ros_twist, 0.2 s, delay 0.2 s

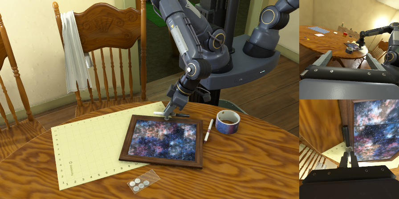R 274 -554 46, -28 -37 -89, 80 -61 0, 9. L 425 46 209, 12 -99 -7, -96 -13 26, 110. Camera 1018 -1019 779, -70 37 -61, 48 88 -2

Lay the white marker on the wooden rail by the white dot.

right_twist: {linear: {x: 0.007, y: -0.010, z: -0.025}, angular: {x: 0.03, y: -0.03, z: -0.05}}
right_gripper: {position: 0.000}
left_twist: {linear: {x: 0.000, y: 0.000, z: 0.000}, angular: {x: 0.00, y: 0.00, z: 0.00}}
left_gripper: {position: 0.110}
